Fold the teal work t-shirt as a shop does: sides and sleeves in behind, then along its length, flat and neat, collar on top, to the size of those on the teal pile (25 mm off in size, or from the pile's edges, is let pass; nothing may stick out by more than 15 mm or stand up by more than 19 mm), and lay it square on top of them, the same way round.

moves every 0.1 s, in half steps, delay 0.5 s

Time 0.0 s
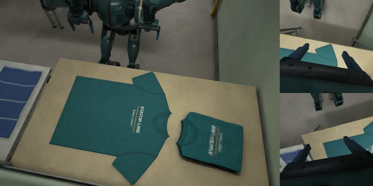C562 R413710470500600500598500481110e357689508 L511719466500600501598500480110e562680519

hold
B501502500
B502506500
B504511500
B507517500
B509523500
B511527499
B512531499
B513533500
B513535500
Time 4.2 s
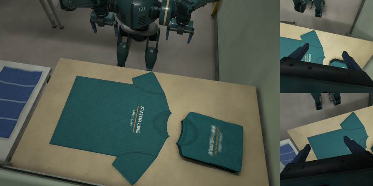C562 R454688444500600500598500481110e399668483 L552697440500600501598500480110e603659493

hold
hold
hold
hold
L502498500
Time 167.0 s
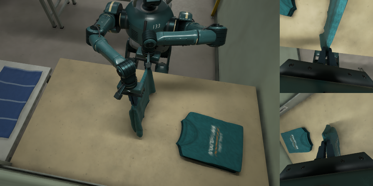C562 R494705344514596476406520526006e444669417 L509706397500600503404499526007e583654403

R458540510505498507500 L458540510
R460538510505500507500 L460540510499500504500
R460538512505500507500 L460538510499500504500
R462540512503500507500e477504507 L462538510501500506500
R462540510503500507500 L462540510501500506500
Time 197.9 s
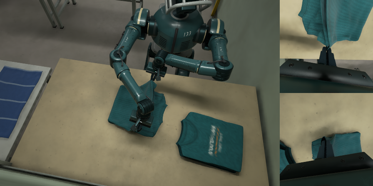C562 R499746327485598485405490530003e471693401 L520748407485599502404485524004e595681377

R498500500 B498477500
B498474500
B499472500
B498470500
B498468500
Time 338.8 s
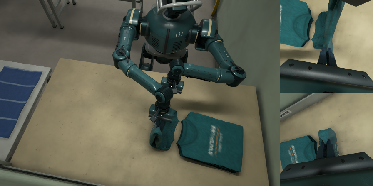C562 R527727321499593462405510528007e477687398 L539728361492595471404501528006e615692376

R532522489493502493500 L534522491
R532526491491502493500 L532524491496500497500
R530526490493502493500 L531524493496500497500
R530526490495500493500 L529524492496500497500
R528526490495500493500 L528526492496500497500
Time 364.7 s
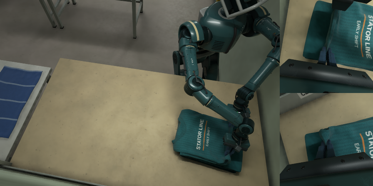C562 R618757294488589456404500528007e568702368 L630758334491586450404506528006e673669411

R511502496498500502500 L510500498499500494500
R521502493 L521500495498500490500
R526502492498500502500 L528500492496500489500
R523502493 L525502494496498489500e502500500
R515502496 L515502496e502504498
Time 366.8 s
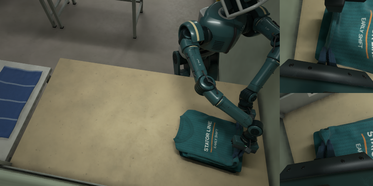C562 R629759291486587453404500528007e582704369 L641760331503585447406520528006e673669411

R509502497 L510502498e514506498
R511504496 L510504498e514506498
R511506496 L510504498e515508496
R511508496 L510506498e517510496
R511508496 L510508498e515512496
R509510497 L510510498e513512496
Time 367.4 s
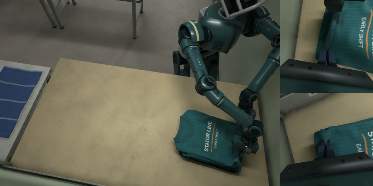C562 R629759291486587453404500528007e583704370 L641760331503585447406520528006e675670411

R507512497 L509512497e513514496
R507512497 L506510499e513514496
R504512499 L504510501e510512498
R502508498 L504508499e508508499
R500506498 Le504506499
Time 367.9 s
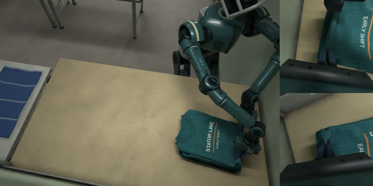C562 R632760290486587453404500528007e588705371 L644761330503585447406520528006e679672410

hold
L500502500
hold
hold
hold
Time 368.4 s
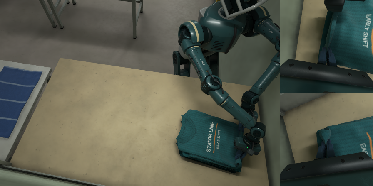C562 R633762290486587453404500528007e591706372 L645764330503585447406520528006e682676409

Le488492502
Le473482504
Le467478505
Le471482506
hold
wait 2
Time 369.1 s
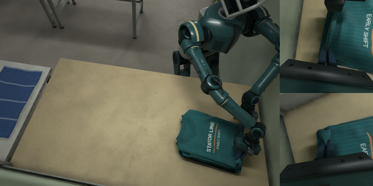C562 R633763290486587453404500528007e591707372 L645764330503585447406520528006e682675409

R503498496499500496538 L504496499499500496539
R507494495499500494500 L509492497497500493500e502498500
R511494494498500490500 L513492496496500489500e502500500
R519492495496500485500 L515492494496500487500e496500499
R517492495496500485500 L515490494496500485500e494500499
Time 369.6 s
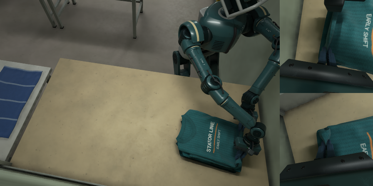C562 R633762290486587453404500528007e591706372 L645764330503585447406520528006e676672410

R515494496496500487500 L515492494496500487500e496500499
R510496498 L509496497497500491500e498500500
L504498499e498500500
hold
hold
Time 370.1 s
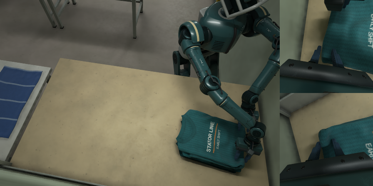C562 R637761289494587451404509528043e589706371 L649762329510583445408529527039e676672410

hold
R500494500 L500494500
R502486500 L500486500e512496502
R502476500 L502476500e526498502
R502468500 L502470500e532498503
R500460500 L500462500500500502500e532494505
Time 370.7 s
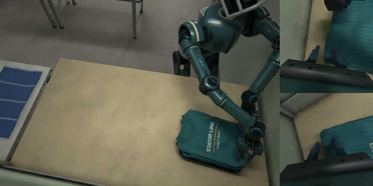C562 R638760288498587450405513528045e588706371 L650761328515581444410534526045e676672410

R496456501502500500500 L498456502e532492505
R492456501504500501500 L494454501502500502500e530496505
R490456500506500503500 L491456503501500504500e524496504
R490462502 L490462502e520500503
R489464504502500500500 L490466502
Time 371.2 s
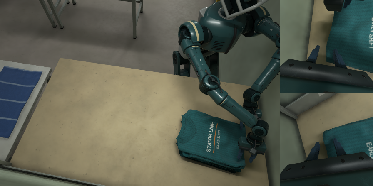C562 R638754288498587450405513528045e588704371 L650755329514581444410534527045e680671410

R490474502502500500500 L490476502502498502500
R494482501 L491482503
R498492502502500502500 L496492501
hold
hold
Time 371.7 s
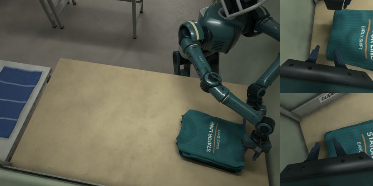C562 R636743289497588453405511528045e587697370 L648744329512582444409532527045e687669412

hold
R490500500 L493498505
R477498503 L484496510500502502500
R459494506 L473492516
R448492508 L467490519497500504500
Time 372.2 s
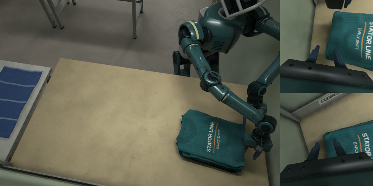C562 R635739289496589454405510528045e586695370 L647740329512582445409531526045e687668412

R438490511502500498500 L460486524497500504500
R431490512 L453486529497500504500
R427488511 L451486531499502504500
R427490511 L453486529499502504500
R427490511502500500500 L453486529499500506500
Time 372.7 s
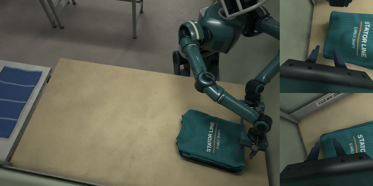C562 R629739290496589454405510528045e579695369 L643739332510582444408530527045e686667412

R427490511 L451486531497500506500
R427490511502500500500 L451486531497500504500
R427490513502500498500 L451486529497502504500
R427490511 L453486529499502506500
R429490511502500500500 L453486529499500506500
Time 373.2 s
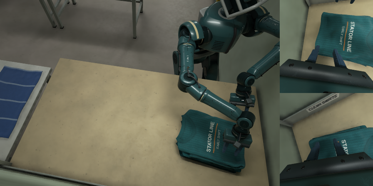C562 R610736293496589454405511528045e557694369 L630735340507582443408527527045e682663414

R436490510 L457486528499500504500
R444492510502500500500 L462488523
R459494506 L471492516500502502500
R471496504 L480494511
R486498502 L491498507498500502500
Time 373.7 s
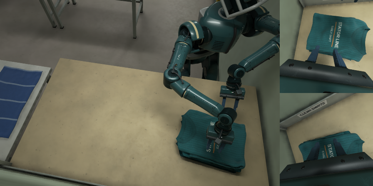C562 R590733296497590456405511528045e539694373 L617731348502581441407523527045e676659416

hold
hold
hold
R509502497500500500460 L505502497500500500460
R517506496498500500460 L511506494500500498460
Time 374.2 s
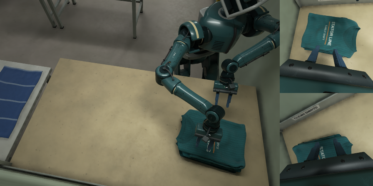C562 R578731298497590456405510528045e530694378 L609729353500580441406521528045e671657417

R528510492498500500461 L518512491501500496460e500500500
R534512489496500497500 L522516487501500496500
R542514488496500497500 L524520486501500496500
R547518487496500499500 L529522484501500494500
R550520487494500499500 L531524482501498494500
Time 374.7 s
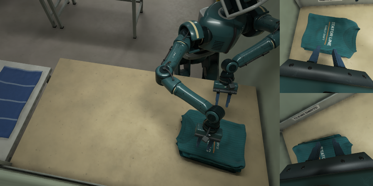C562 R579731298497590456405511528034e530694378 L609729353500580440406521527035e671657417

R548520487494500499500 L531524482501498494500e514520488
R548520487494502497500 L529524482499500494500e521528483
R548522487494502497500 L531526482499500494500e518526487
R546524489494500499500 L529526484501500494500
R547522487494500499500 L529526484501500494500
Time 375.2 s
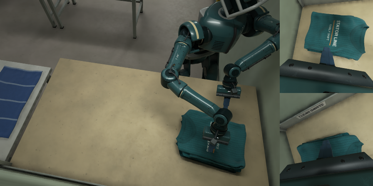C562 R590735295498588453405513528000e536695375 L616734349504580440407525527000e673659416

R547522487494500497500e538504490 L529526482499498494500e516524488
R546524489494500497500 L531526482499498494500e521534485
R544526489 L531526484501500494500
R544526489496500499500 L529528482501500494500
R546524489494500497500 L531528481
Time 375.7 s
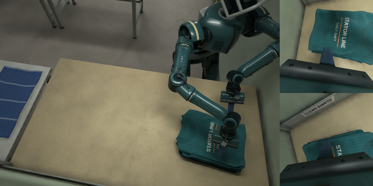C562 R603741292499586449405516528000e546698371 L624741344509580441409530527000e677665413

R546526489494502497500 L531528482501500496500
R548526487494502499500 L533526481501498496500e515526492
R548528487494500499500 L533528481501498496500e522536491
R544532489494500497500 L531530482503500496500e517532493
R536534491494502499500 L524532486503500496500e507528493
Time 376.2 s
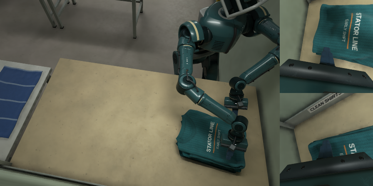C562 R615748288500584445406518527000e557700369 L632749340514579441410535526000e680671410

R523532493 L518532491
R515534496498500500500 L511534496
R506528499 L505528497
R502522500 L500522498e501520496
L500510500e503516496
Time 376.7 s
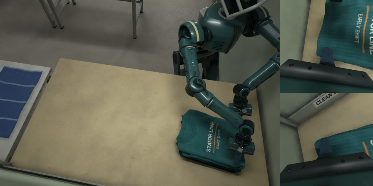C562 R628756285501581441406522528000e570705368 L641757334517580442411538526000e685679408

R500504500
hold
hold
hold
hold
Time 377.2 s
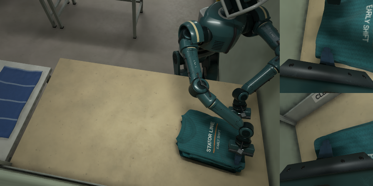C562 R630763284501580440406522528000e575709369 L643764333518580443412539526000e685685407

Le486486500
Le467464503
Le457456506
L500500500e448456508
Le448460510
Le448466512
Le452472513
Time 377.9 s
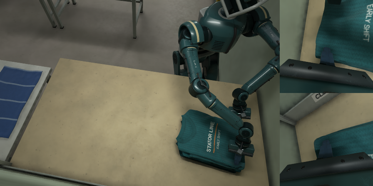C562 R630764284501580440406522528000e575709369 L643764333518580442412539526000e685684407

L502500500
hold
hold
hold
L498500500500500498500
